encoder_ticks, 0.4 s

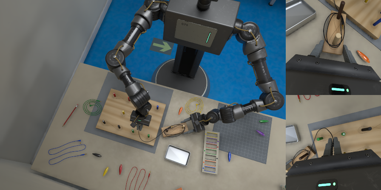R joints 88 17 -93 76 -74 -20 -36, 673 -140 107, 38 1 -93, 4 -100 0, 6. L joints 62 42 -88 102 -27 -15 -108, 561 112 21, 39 -63 -67, -85 -53 0, 60. Torso joints 704. Camera 959 21 1480, -33 -14 -93, -33 94 -3
3046,2240,993,2909,1212,1822,1642,6,2754,2527,1042,3214,1744,1880,814,60,704

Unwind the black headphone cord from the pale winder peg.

3086,2236,957,2929,1212,1860,1677,0,2756,2527,1038,3215,1746,1881,814,50,704
